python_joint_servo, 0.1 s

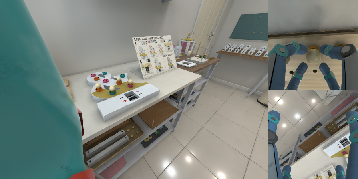R joints 99 16 -53 88 98 -109 5, 351 48 383, 0 0 -100, 0 100 0, 126, tips 0 -73 123, 72 0 123, 0 72 123, -72 0 123. L joints -39 61 39 60 -107 79 -18, 19 808 51, 0 1 -100, 77 63 0, 34, tips 0 24 122, 24 0 122, 0 -23 122, -24 0 122. Torso joints 526. Base. Head 52 34. Camera 131 69 318, 51 65 -57, 78 -62 0
right.servo_j([1.732, 0.272, -0.931, 1.541, 1.708, -1.903, 0.092])
right.gripper.move(0.126)
right.move_thumb(0.000, -0.073, 0.123)
right.move_index(0.072, 0.000, 0.123)
right.move_middle(0.000, 0.072, 0.123)
right.move_ring(-0.072, 0.000, 0.123)
left.servo_j([-0.680, 1.059, 0.683, 1.041, -1.863, 1.383, -0.323])
left.gripper.move(0.034)
left.move_thumb(0.000, 0.024, 0.122)
left.move_index(0.024, 0.000, 0.122)
left.move_middle(0.000, -0.023, 0.122)
left.move_ring(-0.024, 0.000, 0.122)
torso.move(0.526)
base.move(0.000, 0.000, 0.000)
head.move(0.900, 0.600)

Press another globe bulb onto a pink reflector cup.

right.servo_j([1.733, 0.270, -0.932, 1.538, 1.708, -1.903, 0.091])
left.servo_j([-0.651, 1.053, 0.656, 1.009, -1.872, 1.363, -0.336])
left.gripper.move(0.015)
left.move_thumb(0.000, 0.021, 0.121)
left.move_index(0.020, 0.000, 0.121)
left.move_middle(0.000, -0.019, 0.121)
left.move_ring(-0.020, 0.000, 0.121)
head.move(0.898, 0.597)
